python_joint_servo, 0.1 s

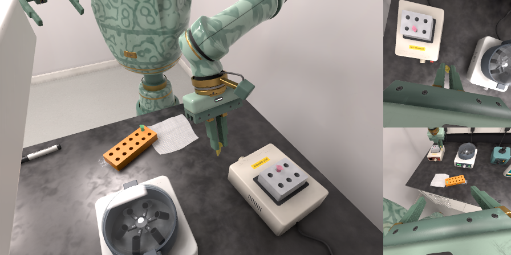R joints 72 41 -48 133 -122 83 -11, 377 -28 334, 25 75 -62, 95 -30 2, 110. L joints 100 63 -104 86 -133 91 48, 530 481 164, 21 26 -94, 76 -64 0, 12. Torso joints 410. Camera 870 557 540, -67 -28 -69, -36 93 -2
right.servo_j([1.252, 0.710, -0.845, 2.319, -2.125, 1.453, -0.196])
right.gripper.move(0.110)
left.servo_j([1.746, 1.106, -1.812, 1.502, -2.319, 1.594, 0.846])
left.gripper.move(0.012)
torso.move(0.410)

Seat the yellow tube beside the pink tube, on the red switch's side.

right.servo_j([1.253, 0.710, -0.845, 2.319, -2.125, 1.454, -0.196])
left.servo_j([1.741, 1.160, -1.800, 1.401, -2.282, 1.550, 0.712])
left.gripper.move(0.008)
